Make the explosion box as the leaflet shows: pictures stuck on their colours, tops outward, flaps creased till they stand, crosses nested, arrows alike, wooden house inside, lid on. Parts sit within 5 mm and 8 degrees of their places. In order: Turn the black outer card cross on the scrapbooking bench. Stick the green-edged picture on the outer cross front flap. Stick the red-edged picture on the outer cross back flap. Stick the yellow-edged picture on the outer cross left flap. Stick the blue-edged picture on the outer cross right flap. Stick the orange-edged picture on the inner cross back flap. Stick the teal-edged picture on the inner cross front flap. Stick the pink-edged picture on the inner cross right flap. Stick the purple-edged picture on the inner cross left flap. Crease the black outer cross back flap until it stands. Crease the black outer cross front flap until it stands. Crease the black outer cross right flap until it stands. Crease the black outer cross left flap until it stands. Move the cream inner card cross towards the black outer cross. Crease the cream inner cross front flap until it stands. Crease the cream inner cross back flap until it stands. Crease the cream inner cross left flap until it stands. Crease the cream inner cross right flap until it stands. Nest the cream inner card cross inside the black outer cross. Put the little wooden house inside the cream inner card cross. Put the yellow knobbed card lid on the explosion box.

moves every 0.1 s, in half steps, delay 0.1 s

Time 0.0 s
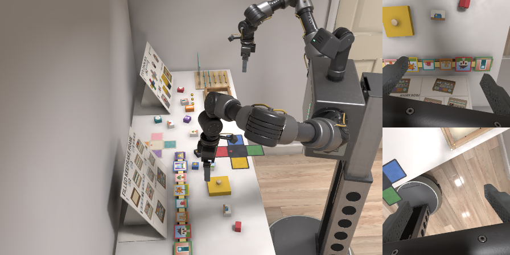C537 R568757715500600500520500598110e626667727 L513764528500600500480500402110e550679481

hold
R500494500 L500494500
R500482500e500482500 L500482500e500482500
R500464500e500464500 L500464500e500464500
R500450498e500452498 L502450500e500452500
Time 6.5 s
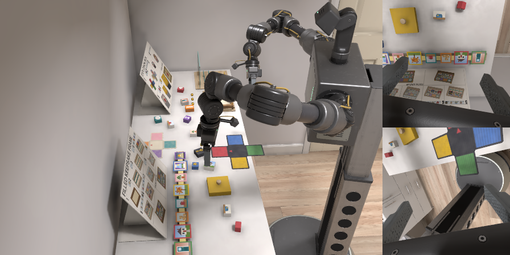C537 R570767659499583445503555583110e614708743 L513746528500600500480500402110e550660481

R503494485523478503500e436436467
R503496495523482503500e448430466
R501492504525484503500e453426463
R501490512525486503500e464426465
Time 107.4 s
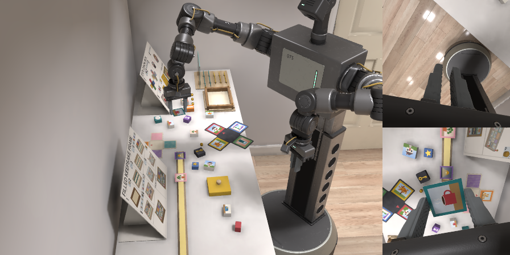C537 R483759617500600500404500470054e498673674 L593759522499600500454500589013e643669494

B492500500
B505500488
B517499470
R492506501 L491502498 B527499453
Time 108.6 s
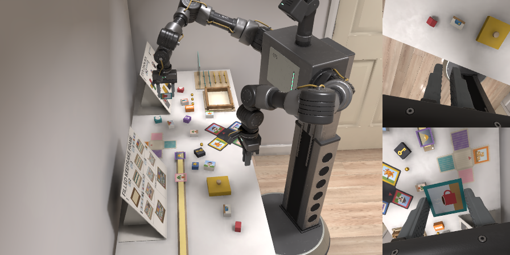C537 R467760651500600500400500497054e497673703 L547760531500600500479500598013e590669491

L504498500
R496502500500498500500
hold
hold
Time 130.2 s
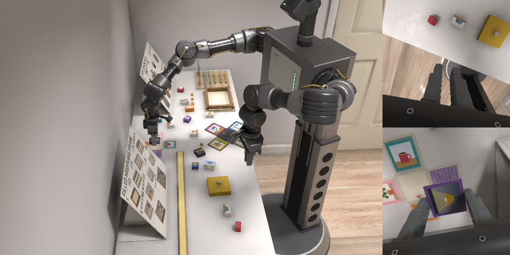C537 R450813633500600500504500400054e491713668 L549760531500600500479500598013e591669491

R499556502
R497562501500502500500e517564481
R499560502
R501556503
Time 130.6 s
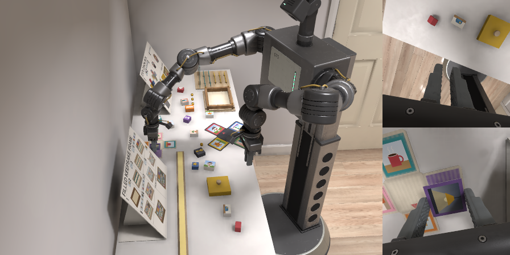C537 R449825633501600500503500400054e493722665 L549759531500600500479500598013e591669491

R500546500
R500536500499500502507
R501518498
R500508500500500500500
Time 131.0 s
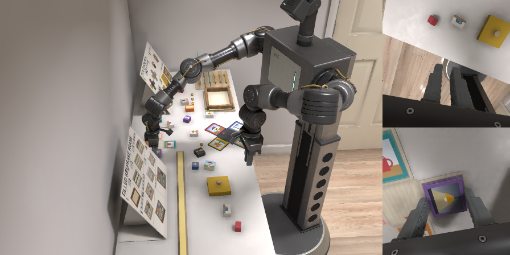C537 R450834634501600500503500400059e497732661 L549760531500600500479500598013e591669491

hold
R500498500
R500490500
R500484500
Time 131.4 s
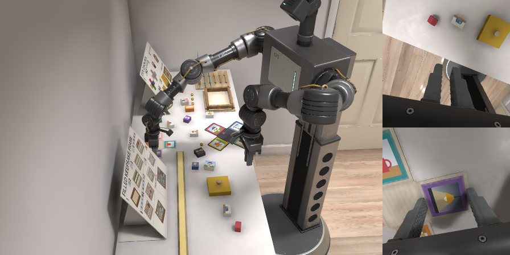C537 R450834634501600500503500400061e497733660 L549760531500600500479500598013e591669491

R500488500
hold
hold
R500500500500500500460
R500500500500500500460
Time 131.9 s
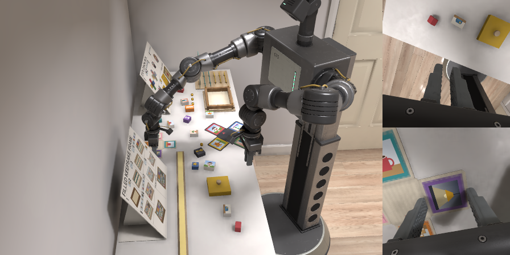C537 R449832633501600500503500400061e496731661 L549760531500600500479500598013e591669491

R502500501500500500460
R502500501500500500463
hold
hold
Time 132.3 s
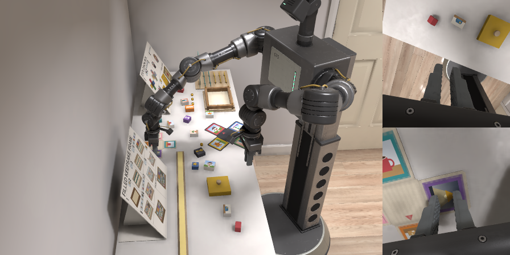C537 R450832634501600500503500400021e496731661 L549760531500600500479500598013e591669491

hold
hold
hold
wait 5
R500506500
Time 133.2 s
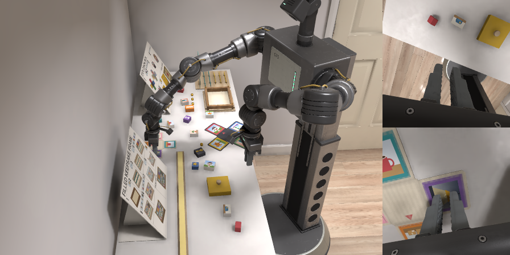C537 R449832633501600500503500400013e496731661 L549760531500600500479500598013e591669491

R500512500
R500514500
R499510502
hold
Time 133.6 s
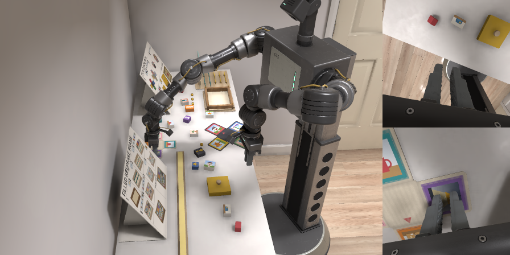C537 R449834634501600500503500400013e497733660 L549760531500600500479500598013e591669491

R500504500
hold
hold
R500478500 L486514514504498502487
R503450499500500500540 L473530530509496504500
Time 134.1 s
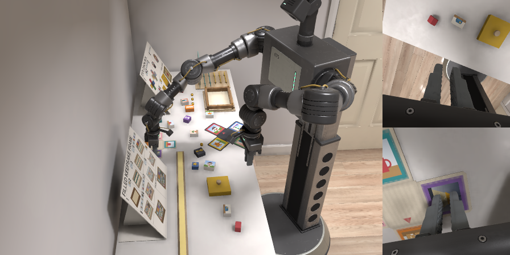C537 R450834634501600500503500400013e497733660 L549760531499600500478499598013e591669491

R509414495500504500540 L456546549515496506500
R529398488500508500540 L446560562518494508500
R566410471500518500540 L436570571522492509500
R603436456501528498540 L429576579526492511500
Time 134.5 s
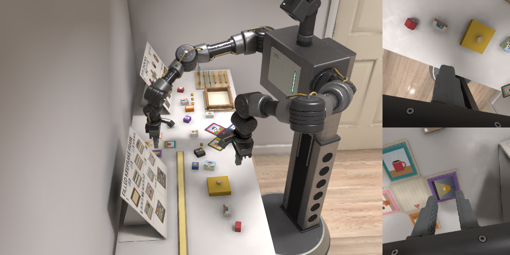C537 R452819632500600500500500400028e492720669 L541768540496599509476490596000e583677492

R614464450501532498540 L426578580528492511500e449580520
R606478453499530497539 L426580580528490511500e455582520
R583488461499524497500e500498494 L425580582526490511500e455588525
R556494475501516498500 L427578582527492509500e458592528
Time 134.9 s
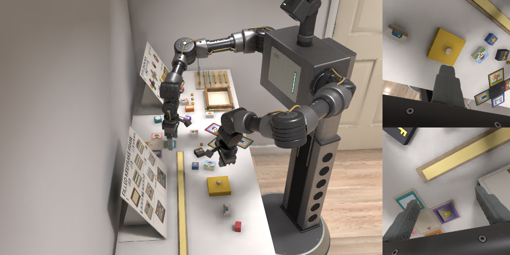C537 R475809622500600499478499403092e490714675 L524787558488595529470468590000e572694496

R529496486501508498500 L425576582528492510500e460596533
R512500496 L426576580527492509500e470594537
L434568572525492508500e472588541
L444560563521492507500e480576539
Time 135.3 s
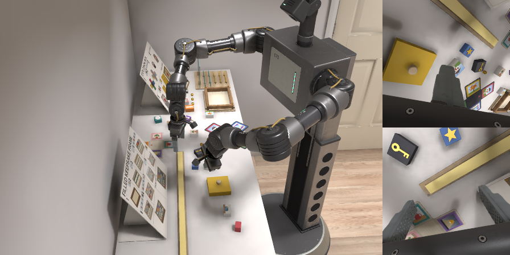C537 R481808620500600500472500404095e491714674 L509803575481587545468451581000e564713503

R502502501500500500500 L457544547517494507500e488558530
L470528531511496505500
L485514515
hold
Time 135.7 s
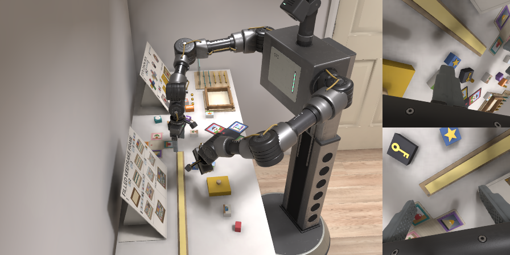C537 R481809620500600500472500404095e491714674 L501811583477581553467442574000e560725510

L500500500501500503500
hold
hold
B496500495
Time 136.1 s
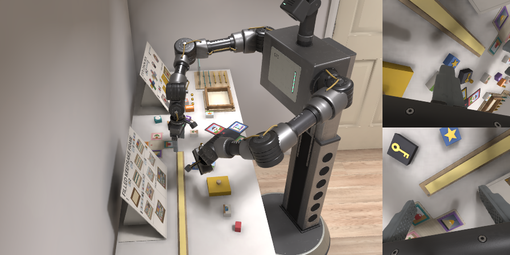C537 R481809620500600500472500404095e491714674 L501811584476581554467441574000e560726511

B484500482
R503498503 L502498505 B469501465
R507494509 B456502451
R512490513 B450503443
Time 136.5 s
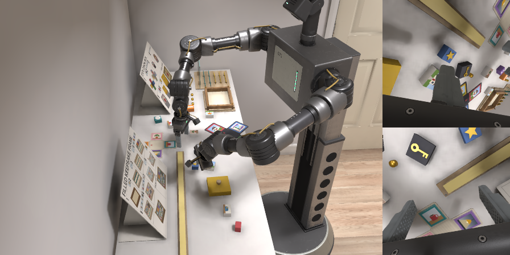C537 R487809633501600500465501406095e499714684 L504812595481581556473441576000e560726517

B451502445
B456502453
B469501467
R486510489 B486500484
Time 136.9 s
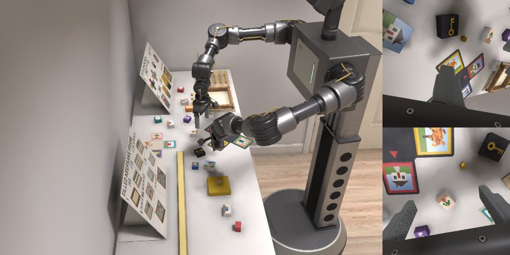C537 R511807663499600499451499413095e529714711 L522810623489581558486441580000e562726536

R485510492 B496500489
B497500474
B494500456
B493500448
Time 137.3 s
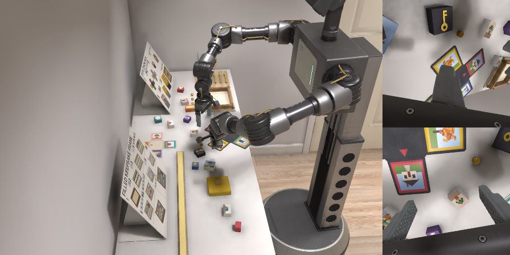C537 R513809670501600500446500416095e538714718 L521812630493581559490441580000e560726542

R507496509 B493500452
B495500465
B498500484
R496500490 L496504490
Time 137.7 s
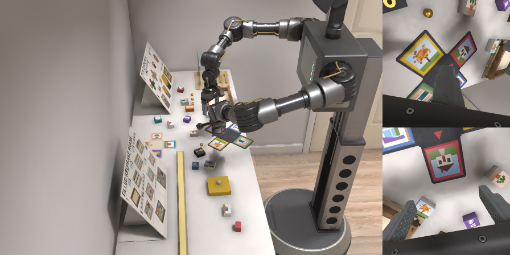C537 R522808690500600499435499424095e552714734 L525811649500581559501441581000e550726556

L498500492
hold
hold
hold
